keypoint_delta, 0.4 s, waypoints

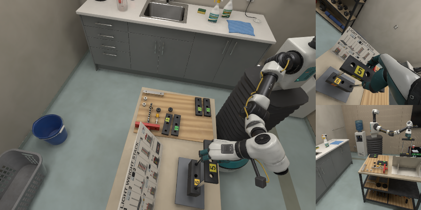R 262 654 220, -2 100 9, -99 -3 17, 43, tips 13 18 124, 24 76 125, 6 76 126, -10 43 56, -22 42 51. Base. Camera 1048, 6 80 60, 100 -7 0

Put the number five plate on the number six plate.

R504521499485499503514499499t503531491i498484497m500483495r500500499l501499501 B500500500
